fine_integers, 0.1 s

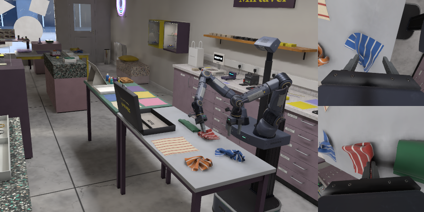R 423 -123 876, 0 57 -82, 0 -82 -57, 3. L 423 221 994, 0 0 -100, -100 0 0, 72. Base. Camera 1736 1720 1774, -42 -86 -30, -90 43 4
42313,-12282,87619,-25308,-57,11,303,42251,22084,99378,22201,-22167,3,7155,0,0,0

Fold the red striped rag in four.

42239,-12447,87650,-25295,-56,12,3003,42243,22070,99385,22200,-22167,1,7155,-2,-10,0
